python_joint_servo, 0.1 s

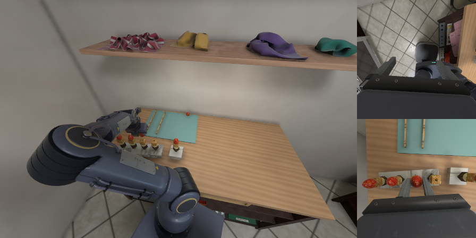R joints -44 53 -91 111 41 41 9, 421 -402 1001, 13 -32 -94, -92 -39 0, 31. L joints -12 3 6 78 -20 105 13, 370 247 1284, 0 0 -100, 0 -100 0, 110. Torso joints 558. Base. Head -64 43. Camera 8 -73 1576, 32 -65 -69, -90 -44 0
right.servo_j([-0.765, 0.928, -1.591, 1.937, 0.717, 0.709, 0.157])
right.gripper.move(0.031)
left.servo_j([-0.207, 0.046, 0.097, 1.354, -0.351, 1.836, 0.228])
left.gripper.move(0.110)
torso.move(0.558)
base.move(0.000, 0.000, 0.000)
head.move(-1.119, 0.756)

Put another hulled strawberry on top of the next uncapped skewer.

right.servo_j([-0.787, 0.945, -1.598, 1.930, 0.719, 0.731, 0.179])
right.gripper.move(0.030)
left.servo_j([-0.206, 0.045, 0.097, 1.355, -0.350, 1.835, 0.227])
